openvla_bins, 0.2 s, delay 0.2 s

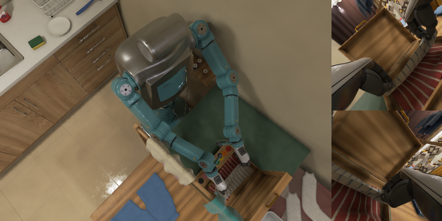R 297 418 1262, 17 54 83, 46 70 -55, 0, tips 15 42 122, 21 55 124, 5 55 124. L 426 293 1304, 22 56 80, -49 -64 59, 0, tips 15 -43 122, 20 -57 124, 4 -55 124. Base. Camera 2226, -6 -35 -94

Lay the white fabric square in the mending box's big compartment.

123 126 136 135 124 129 0 128 128 128 128 128 128 128 128 128 123 125 136 134 124 129 0 128 128 128 128 128 128 128 128 128 128 128 128
